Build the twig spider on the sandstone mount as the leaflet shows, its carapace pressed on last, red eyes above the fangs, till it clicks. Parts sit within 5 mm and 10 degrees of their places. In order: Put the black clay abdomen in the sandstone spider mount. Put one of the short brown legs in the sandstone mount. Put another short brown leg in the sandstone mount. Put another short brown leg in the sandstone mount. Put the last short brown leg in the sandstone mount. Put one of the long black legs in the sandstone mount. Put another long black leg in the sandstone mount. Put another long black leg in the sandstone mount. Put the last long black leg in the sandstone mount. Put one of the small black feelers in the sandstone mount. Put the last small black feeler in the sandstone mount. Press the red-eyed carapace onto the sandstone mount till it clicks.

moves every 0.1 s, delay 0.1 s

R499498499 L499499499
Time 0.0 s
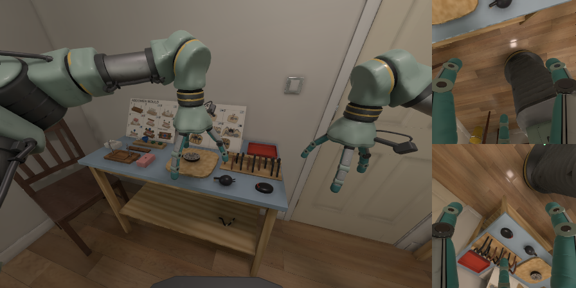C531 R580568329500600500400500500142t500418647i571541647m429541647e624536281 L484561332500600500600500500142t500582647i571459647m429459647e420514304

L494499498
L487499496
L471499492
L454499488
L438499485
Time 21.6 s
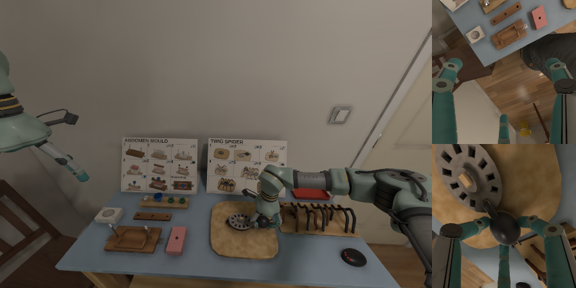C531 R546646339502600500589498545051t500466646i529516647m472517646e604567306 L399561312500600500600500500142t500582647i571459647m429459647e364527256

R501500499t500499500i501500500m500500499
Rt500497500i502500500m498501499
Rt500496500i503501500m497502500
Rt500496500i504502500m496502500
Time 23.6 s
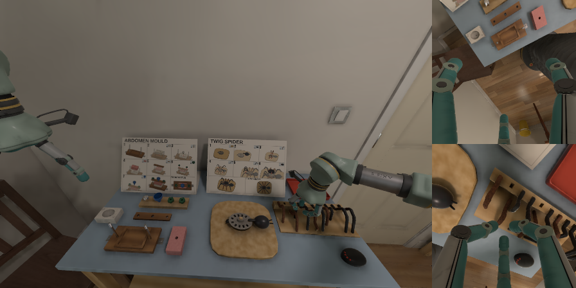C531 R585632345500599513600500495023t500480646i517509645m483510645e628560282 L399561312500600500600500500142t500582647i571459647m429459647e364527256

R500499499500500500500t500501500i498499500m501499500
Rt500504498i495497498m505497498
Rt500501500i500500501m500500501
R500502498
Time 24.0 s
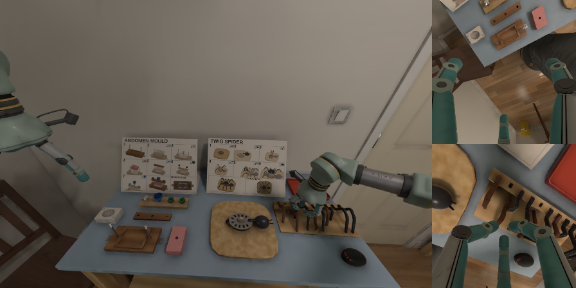C531 R585632345500599513600500494018t500482645i514508645m486508645e628560282 L399561312500600500600500500142t500582647i571459647m429459647e364527256

R500507498500501500500t500500501i499500500m501500500
R499514498t500499501i502501501m499501501
R499519498500502500500
R499521498i502501501m498501501
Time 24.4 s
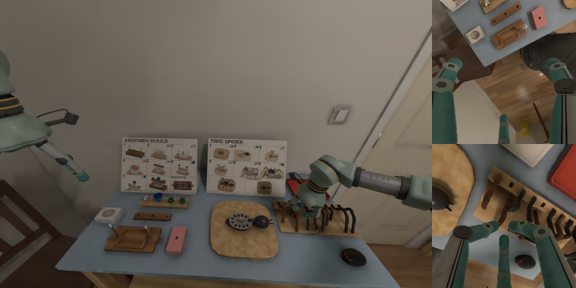C531 R585635345501599513600500494020t500481646i515509646m485509646e628562282 L399561312500600500600500500142t500582647i571459647m429459647e364527256

R500520498
R500516498
R500511498
R500505499
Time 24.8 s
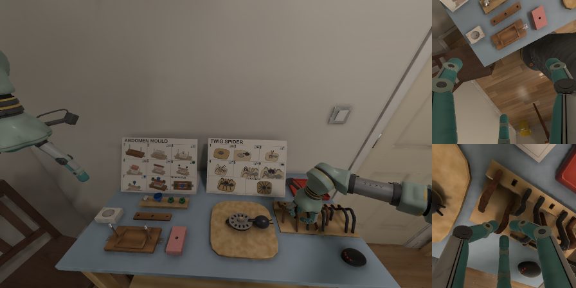C531 R585642344501599513600500492022t500481647i517509647m483510647e627565283 L399561312500600500600500500142t500582647i571459647m429459647e364527256

hold
R501500499
hold
Rt500505500i496498500m504497500
hold
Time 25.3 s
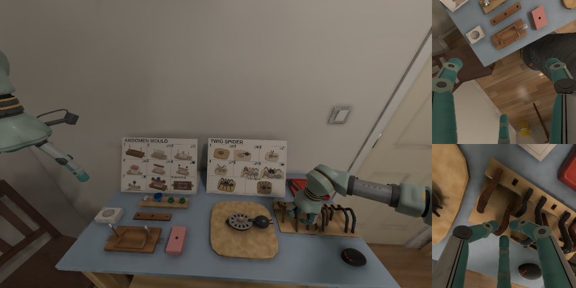C531 R585643344501599513600500492022t500481647i517509647m483510647e627566283 L399561312500600500600500500142t500582647i571459647m429459647e364527256

Rt500505500i495497500m505497500
Rt500501499i499499499m502499499
Rt500503498i498498498m503498498
hold
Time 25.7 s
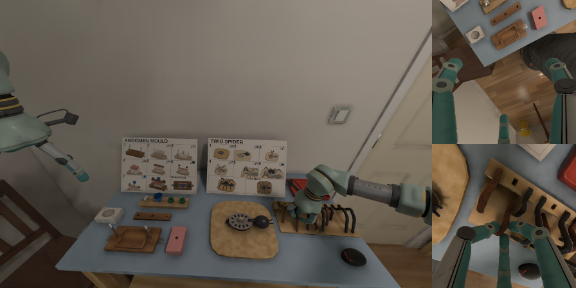C531 R585643344501599513600500492016t500484647i514508647m487508647e627566283 L399561312500600500600500500142t500582647i571459647m429459647e364527256

R500497499t500503499m501498499
R500494499
R500490499
R500485499
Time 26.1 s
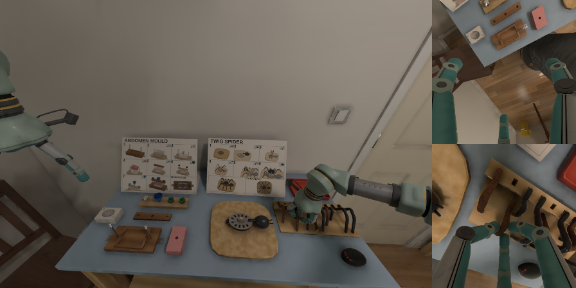C531 R585642344501599513600500492015t500484647i513508646m488508646e627566283 L399561312500600500600500500142t500582647i571459647m429459647e364527256

R500476499
R500465500
R500461499
R500464499i500498500m500498500
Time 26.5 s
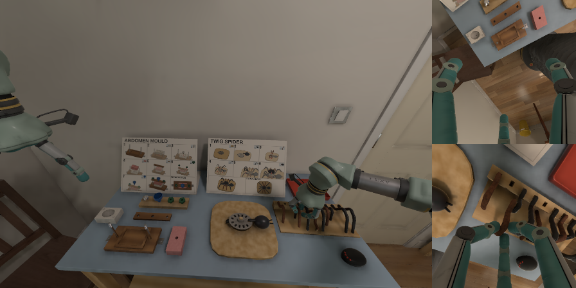C531 R585634344501599514600500492015t500484647i513508646m488508646e628563282 L399561312500600500600500500142t500582647i571459647m429459647e364527256

R500475499
R500486499
hold
hold
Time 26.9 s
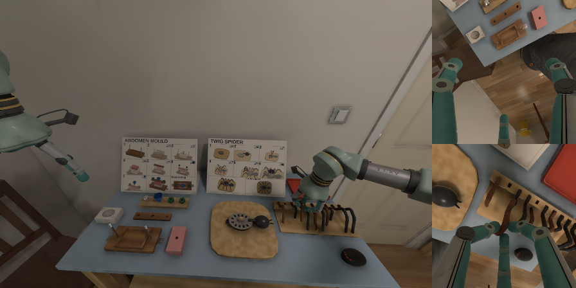C531 R585626344501599513600500492015t500484647i513508646m487508647e628558282 L399561312500600500600500500142t500582647i571459647m429459647e364527256

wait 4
R499499499
hold
hold
hold
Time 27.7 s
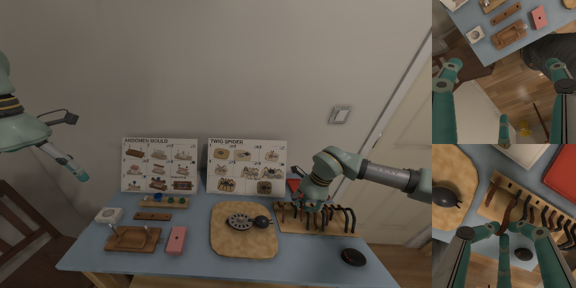C531 R584626344501599513600500492015t500484647i513508646m487508647e628558282 L399561312500600500600500500142t500582647i571459647m429459647e364527256

R494489496
R485481493501501500500
R467482488502503500500e491489511
R452491483503505499500
R439499479503506499500
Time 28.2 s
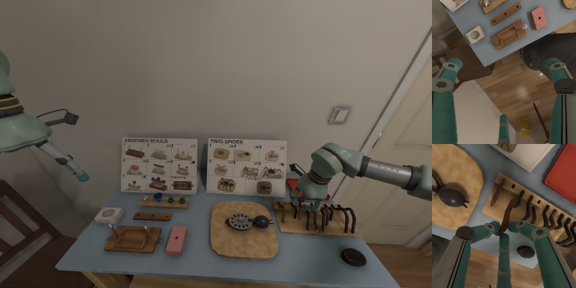C531 R580621342501599514600501491015t500484647i513508646m487508647e627556283 L399561312500600500600500500142t500582647i571459647m429459647e364527256

R432501476503506499500
R428502475504506499500
R428502474504506499500
R428502474504507498500
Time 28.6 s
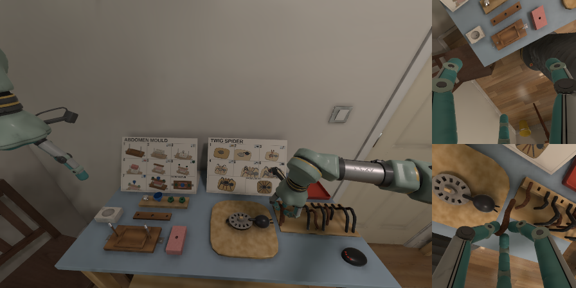C531 R557621335504598518599499484015t500484647i513508646m487508647e618554294 L399560312500600500600500500142t500582647i571459647m429459647e364526256

R429502474504507499500
R432503476504506499500
R440507478503505499500
R455518483502504499500
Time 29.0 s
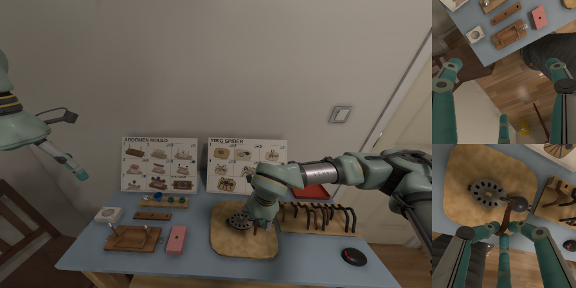C531 R532622326507597523597498476015t500484647i513508646m487508647e597555309 L399560312500600500600500500142t500582647i571459647m429459647e365526256

R471527488
R486529494501502500500
R496523497
R500513499
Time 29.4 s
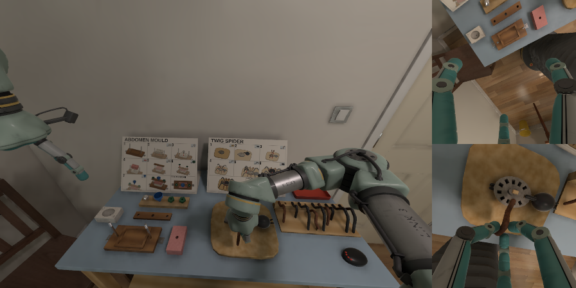C531 R520630322510597524596498472015t500484647i513508646m487508647e583560316 L400560312500600500600500500142t500582647i571459647m429459647e365526256

R501505499
hold
hold
hold
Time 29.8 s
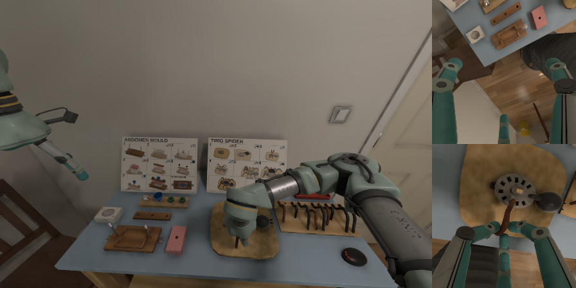C531 R519633321509596525596498472015t500484647i513508646m487508647e582563317 L399560312500600500600500500142t500582647i571459647m429459647e365526256

hold
hold
R502499499
hold
R502499499
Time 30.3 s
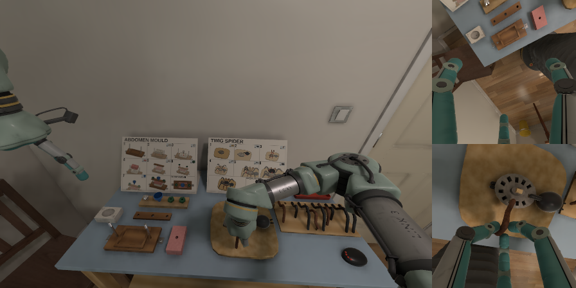C531 R519633321509596525596498472015t500484647i513508646m487508647e582563317 L399560312500600500600500500142t500582647i571459647m429459647e365526256

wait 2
R501501498501500500500
R501502498
R501503497502500500500
R501503498
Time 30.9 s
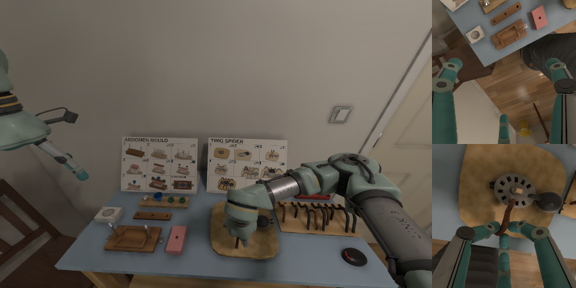C531 R519634321509596525596498472015t500484647i513508646m487508647e582563317 L399560312500600500600500500142t500582647i571459647m429459647e365526256

R501504498
R501506499
R501506499
R501506499
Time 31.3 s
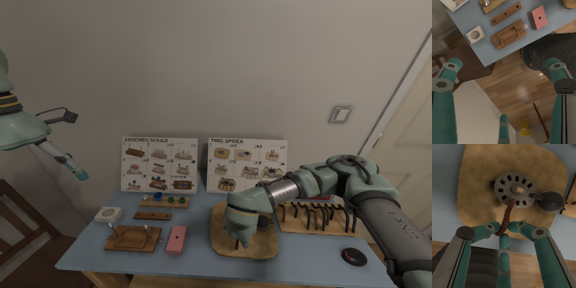C531 R520636321510596526596498472015t500484647i513508646m487508647e582564317 L399560312500600500600500500142t500582647i571459647m429459647e365526256

hold
hold
hold
hold
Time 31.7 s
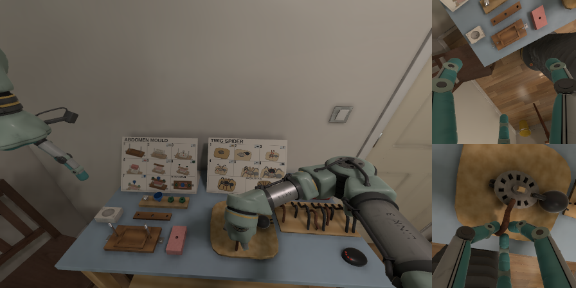C531 R520638321510596526596498472015t500484647i513508646m487508647e582566317 L399560312500600500600500500142t500582647i571459647m429459647e365526256

R501500498
R501502499
R500503499
R500503499t500502499
Rt500501500i500499500m500499500
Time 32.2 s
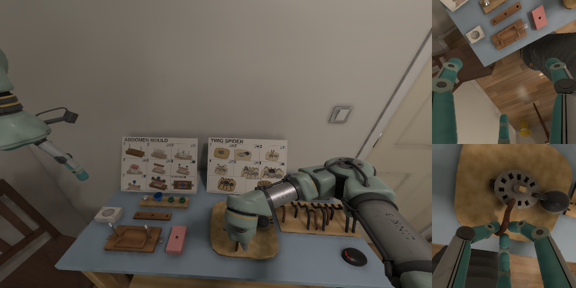C531 R519639321509596526596498472015t500484647i514508646m488508646e581566317 L399560312500600500600500500142t500582647i571459647m429459647e365526256

Rt500499500i501501500m499501500
Rt500498500i502501500m497501500
Rt500497500i503502500m496502500
Rt500496500i504502500m495502500
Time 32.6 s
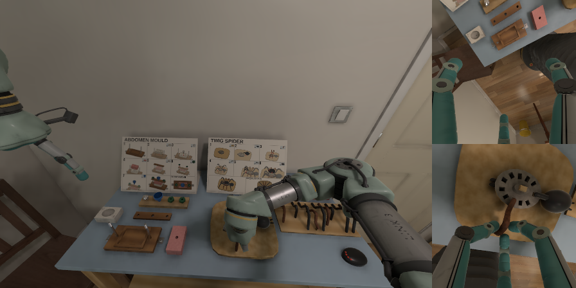C531 R519639321510596526596498472018t500482647i515509646m486509646e581567317 L399560312500600500600500500142t500582647i571459647m429459647e365526256

Rt500493500i506503500m493504500
hold
Ri504502500
hold
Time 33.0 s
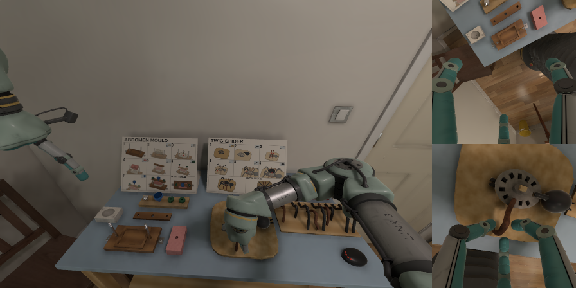C531 R519639321510596526596498472032t500475647i520512646m480512646e581567317 L399560312500600500600500500142t500582647i571459647m429459647e365526256

hold
R502497499
R502495499
R503488499
R504480500t500505499i497498500m503498500
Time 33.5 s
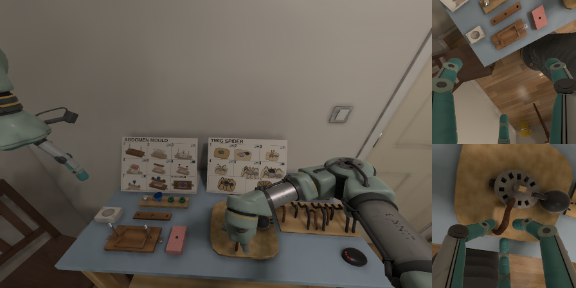C531 R520638321509596526596498472034t500475647i522513646m479513646e581566317 L399560312500600500600500500142t500582647i571459647m429459647e365526256

R511471504500499500500t500506499i496498500m504497500
R521467509500498500500t500505500i496498500
R538475519500495500500t500502499i497498499m502498499
R553489527500493500500t500502500i497498499m502499499
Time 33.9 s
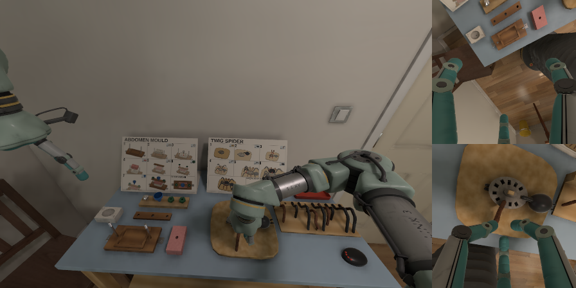C531 R524629323509596527596498473025t500480646i518511646m482510646e586560315 L399560312500600500600500500142t500582647i571459647m429459647e365526256

R565501533500492501500t500501500i499499500
R570506535501491501500t500501500i499499500m502499500
R572507537501491501500t500501500
R571507537501491500500t500499501i500500501m499500501
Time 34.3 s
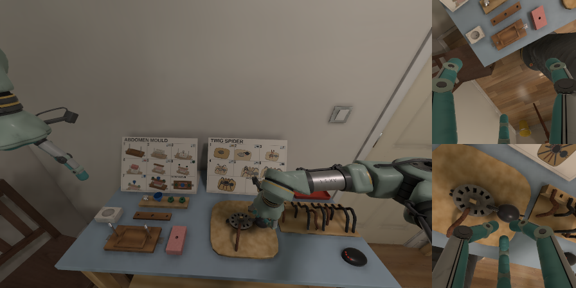C531 R545629335505596527599499483021t500481646i516509646m484509646e606557304 L399560312500600500600500500142t500582647i571459647m429459647e364526256

R567506535501492500500m499501501
R561505531501492500500t500499500
R547504523501494501500
R532503516501496500500
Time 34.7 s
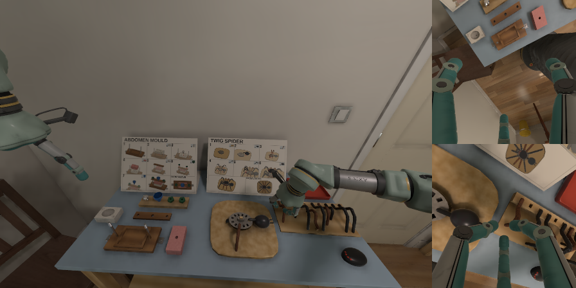C531 R568631348502596528600500493022t500481647i517509647m483510647e621559291 L399560312500600500600500500142t500582647i571459647m429459647e364527256

R516501508501498500500
hold
hold
hold
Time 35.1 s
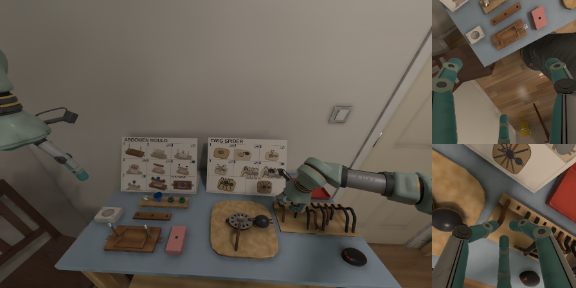C531 R574632351501596529600500496022t500481646i517509647m483510647e624560287 L399560312500600500600500500142t500582647i571459647m429459647e364527256

hold
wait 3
R499498499
hold
hold
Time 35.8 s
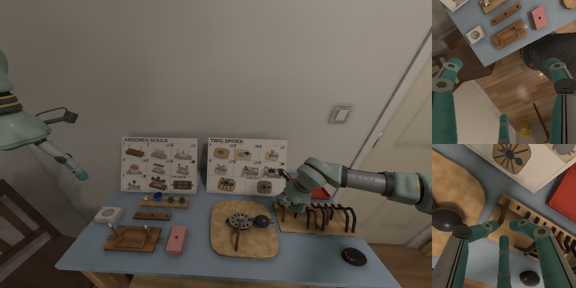C531 R574632351501596529600500496022t500481646i517509647m483510647e624560287 L399560312500600500600500500142t500582647i571459647m429459647e364527256

hold
R500502499
R500506499
R500511499
R500514499
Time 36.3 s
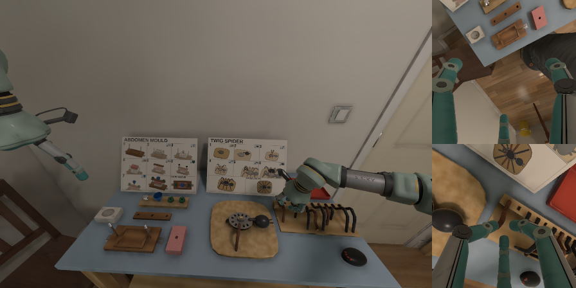C531 R574633351501596529600500496022t500481646i517509647m483510647e624560288 L399560312500600500600500500142t500582647i571459647m429459647e364526256

R500516499
R500515499
R500511499
R500508499
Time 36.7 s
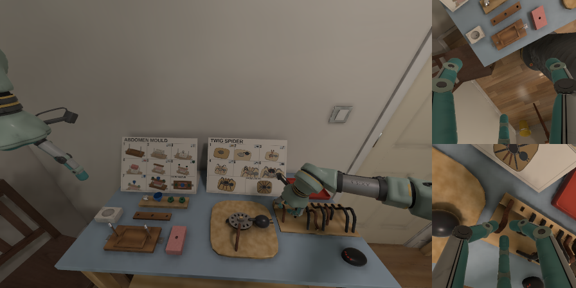C531 R573639351501596529600500496022t500481646i517509647m483510647e623563288 L399560312500600500600500500142t500582647i571459647m429459647e364527256

hold
hold
hold
Rt500504500i496498500m504498500
Ri495497500m504497500
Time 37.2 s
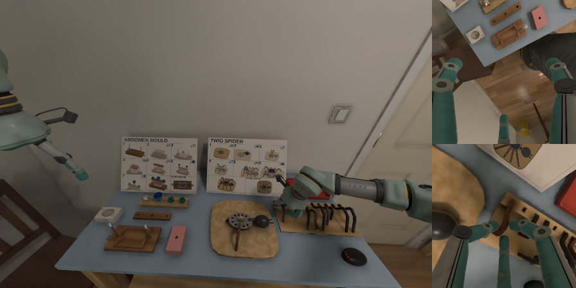C531 R573641351501596529600500496022t500481646i517509647m483510647e623564289 L399560312500600500600500500142t500582647i571459647m429459647e364527256

Rt500504500i495497500m504497500
Rt500499500i499499499m505497500
R501499499t500502499i497498498m502498499
Rt500503499i496497498
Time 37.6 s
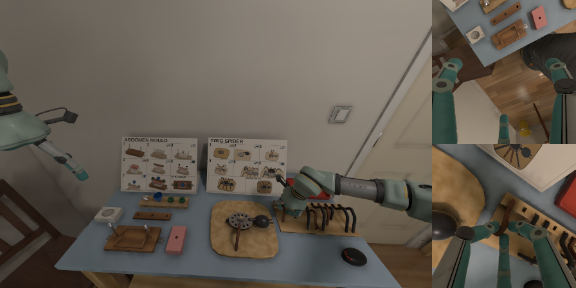C531 R573641351501596529600500496016t500483647i513508648m487508647e623564289 L399560312500600500600500500142t500582647i571459647m429459647e364527256

Rt500505499i497498499
R500496499t500503499i498498499
R500493498t500503499i499497499m501498499
R500487499
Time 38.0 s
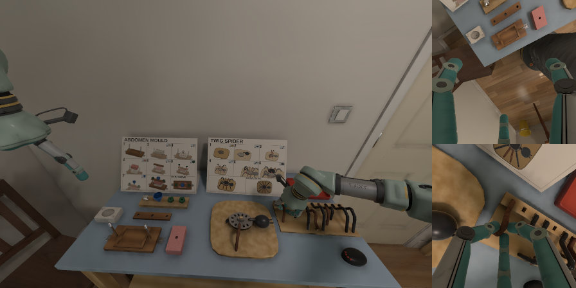C531 R574641351501596529600500496014t500483647i511508647m488507647e623564289 L399560312500600500600500500142t500582647i571459647m429459647e364527256

R500481499
R501470499
R501462498
R501461499
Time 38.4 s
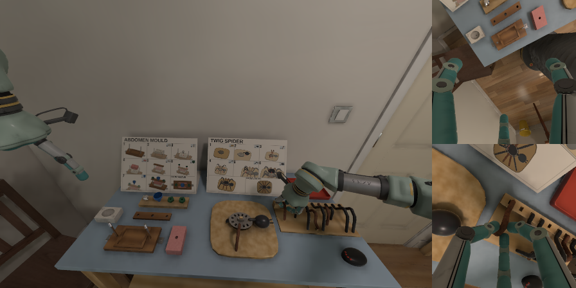C531 R573635351501596529600500496013t500483647i512507647m488507646e624561288 L399560312500600500600500500142t500582647i571459647m429459647e364526256

R500469499
R500481499
hold
hold
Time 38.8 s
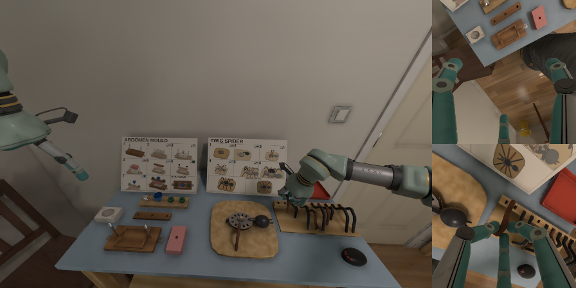C531 R574624351501596529600500496013t500483647i512507647m488507646e624556287 L399560312500600500600500500142t500582647i571459647m429459647e364527256

hold
R495499495501499500500
R487499490501497501500
R474498481500495501500
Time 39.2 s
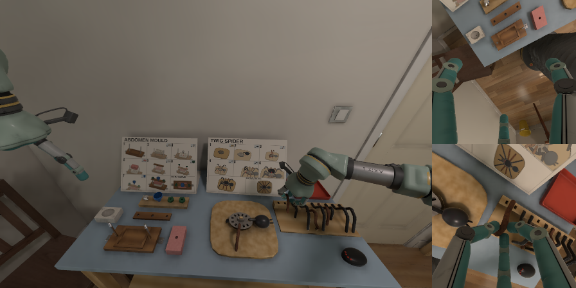C531 R573623350501596530600500496013t500483647i512507647m488507646e624556287 L399560312500600500600500500142t500582647i571459647m429459647e364527256

R462498473500493501500
R450498466500492500500
R444498461500491501500
R440498459500490501500
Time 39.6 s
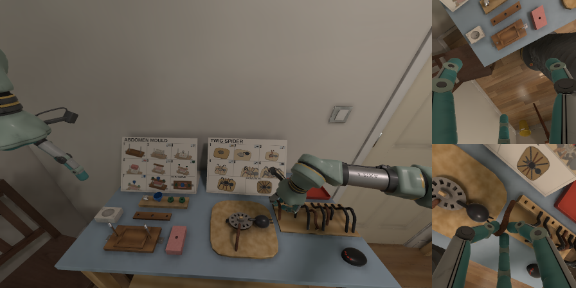C531 R559623341498595530600501505013t500483647i512507647m488507646e622556289 L399560312500600500600500500142t500582647i571459647m429459647e364526256

R440498458500490501500
R444501461500490501500
R451505466500491501500
R465516474499493501500
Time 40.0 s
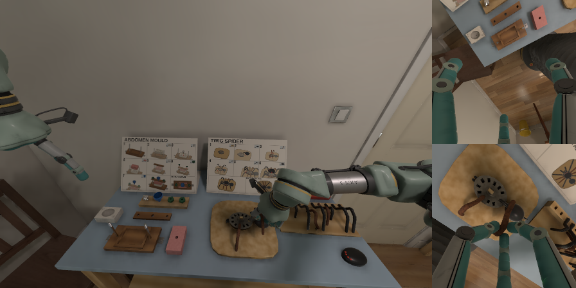C531 R538623327494595530599501517013t500483647i512507647m488507646e612555299 L399560312500600500600500500142t500582647i571459647m429459647e364526256

R478525482
R490527491
R496522496
R500513498
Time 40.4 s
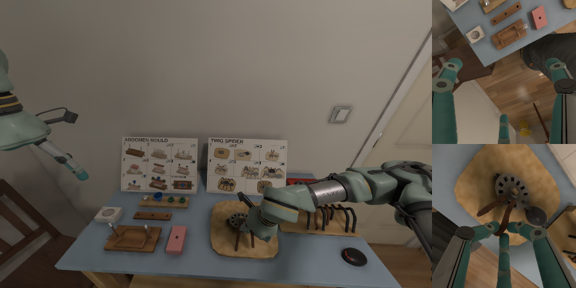C531 R530631322492596528598502521013t500483647i512507647m488507646e604561306 L399560312500600500600500500142t500582647i571459647m429459647e365526256

hold
hold
R501499499
hold
hold
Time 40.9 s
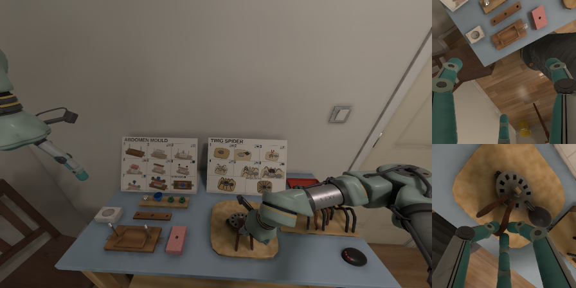C531 R530634321492596528598502521013t500483647i512507647m488507646e604563306 L399560312500600500600500500142t500582647i571459647m429459647e365526256

hold
hold
R502499500
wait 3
R501500498501499501500
R501501497502499502500
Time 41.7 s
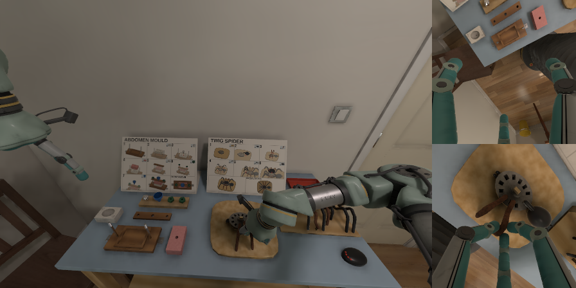C531 R530634322492596528598502521013t500483647i512507647m488507646e604563306 L399560312500600500600500500142t500582647i571459647m429459647e364527256

R501502497
R501502498502500501500
R501503498
R501505498
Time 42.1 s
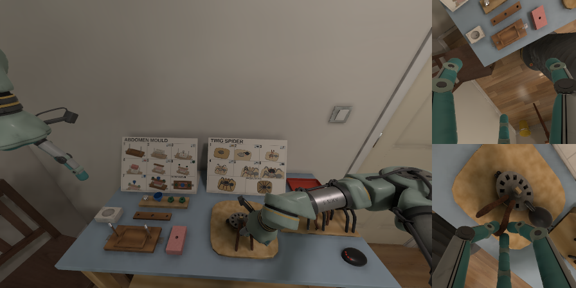C531 R530635321490595530597503522013t500483647i512507647m488507646e605564305 L399560312500600500600500500142t500582647i571459647m429459647e364527256

R500506499
R500506499
hold
R501501499
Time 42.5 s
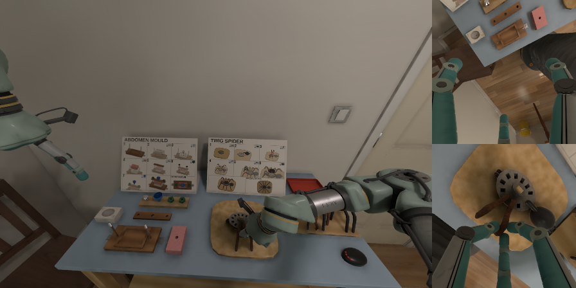C531 R530637321490595531597503522013t500483647i512507646m488507646e605566305 L399560312500600500600500500142t500582647i571459647m429459647e365527256

hold
hold
R501500499
R501502499499500501500
R501503499498500501500
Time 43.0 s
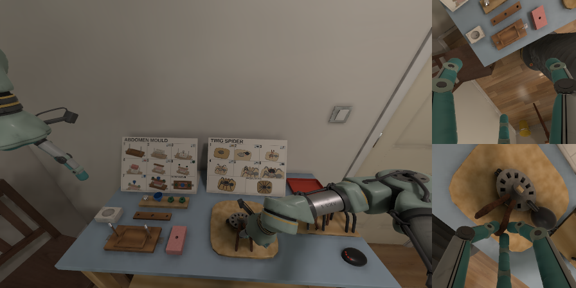C531 R530638321490595531597503522013t500483647i512507646m488507646e605567305 L399560312500600500600500500142t500582647i571459647m429459647e364526256

R501503500i499498500m500498500
Rt500501500i500499500m499500500
Rt500499500i501500500m499501500
Rt500498500i502501500m497501500
